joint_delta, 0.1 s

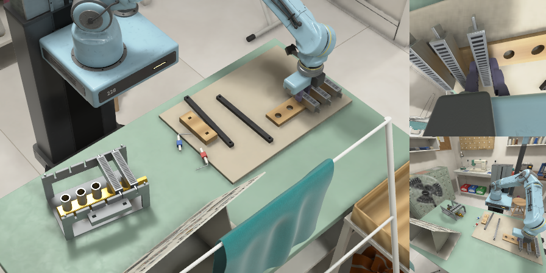R joints -48 56 -38 72 14 76 -15, 616 301 44, -1 0 -100, 1 -100 0, 19. Torso joints 517. Camera 1408 -803 1369, -48 45 -75, 66 75 3

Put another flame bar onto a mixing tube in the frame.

R500497499499497504500481
